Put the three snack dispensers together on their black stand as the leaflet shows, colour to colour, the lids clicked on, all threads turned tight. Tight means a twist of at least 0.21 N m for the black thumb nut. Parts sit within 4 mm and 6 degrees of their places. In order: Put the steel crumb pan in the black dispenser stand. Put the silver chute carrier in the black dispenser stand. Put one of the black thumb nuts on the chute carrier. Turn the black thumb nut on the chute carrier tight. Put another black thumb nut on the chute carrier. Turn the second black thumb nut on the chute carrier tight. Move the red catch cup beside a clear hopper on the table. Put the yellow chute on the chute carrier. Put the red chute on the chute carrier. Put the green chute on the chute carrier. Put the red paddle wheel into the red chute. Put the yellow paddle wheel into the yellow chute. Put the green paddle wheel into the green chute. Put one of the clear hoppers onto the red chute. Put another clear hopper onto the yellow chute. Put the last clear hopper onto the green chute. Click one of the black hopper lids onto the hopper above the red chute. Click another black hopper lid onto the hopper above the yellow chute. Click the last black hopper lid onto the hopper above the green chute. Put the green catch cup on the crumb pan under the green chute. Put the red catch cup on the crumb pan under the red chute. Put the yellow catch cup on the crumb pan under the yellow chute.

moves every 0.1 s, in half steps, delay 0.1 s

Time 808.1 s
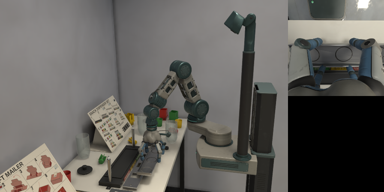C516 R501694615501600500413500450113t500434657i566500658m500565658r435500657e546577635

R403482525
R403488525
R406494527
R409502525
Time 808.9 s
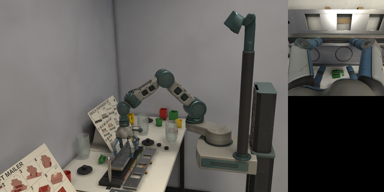C516 R465694625501600501413501450113t500434657i566500658m500565658r435500657e524590636

R496518499
hold
hold
hold
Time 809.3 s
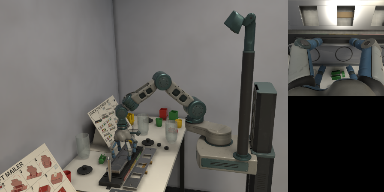C516 R464697625501600501413501450113t500434657i566500658m500565658r435500657e523591635

hold
R503508501499500503500
R504518501
R504522501498500501500
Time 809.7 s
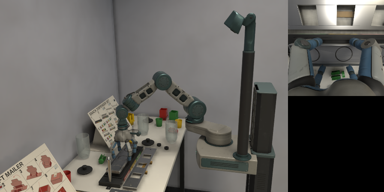C516 R464698625500600500413500450113t500434657i566500658m500565658r435500657e523591635

R501520502
R501516502
R500512500
Ri466499496m499467496r535499495
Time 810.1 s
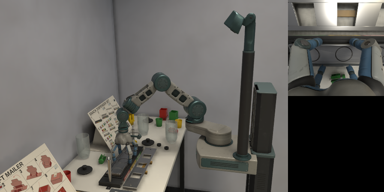C516 R465703625499600500413499450113t500434657i566500658m500565658r435500657e521593636

Ri466499496m499467496r535499495
Ri466499496m499467496r535499495
Ri466499496m499467496r535499495
R500502500t500516500i474499498m499475498r527499498
Rt500505500i491500500m500492500r509500500
Rt500499500i501500500m500501500r499500500
Rt500497500i503500500m500503500r497500500
Rt500495500i505500500m500505500r495500500
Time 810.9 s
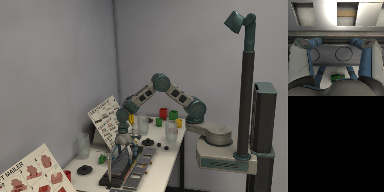C516 R465703625500600500413500450116t500432657i567500658m500567658r433500657e521593635

Rt500490500i510500500m500510500r489500500
Rt500490500i511500500m500510500r489500500
Rt500495500i506500500m500506500r493500500
Rt500501500i501500500m500501500r499500500
